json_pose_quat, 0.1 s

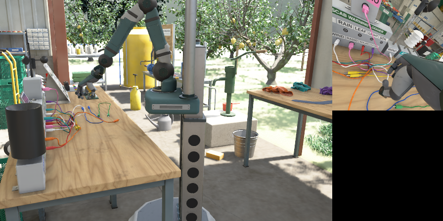R 474 13 133, -1 15 -99, 97 -23 -5, 12, tips 17 28 106, 17 66 108, 6 44 74. Base. Camera 65 1558 482, -1 -97 -25, -100 1 1
{"arm": {"position": [0.474, 0.013, 0.133], "rotation": [0.064, -0.782, -0.619, -0.042], "gripper": 0.012, "thumb": [0.017, 0.028, 0.106], "index": [0.017, 0.066, 0.108], "middle": [0.006, 0.044, 0.074]}, "base": [0.000, 0.000, 0.000]}

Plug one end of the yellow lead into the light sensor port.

{"arm": {"position": [0.467, 0.034, 0.133], "rotation": [0.038, -0.732, -0.680, -0.020]}}
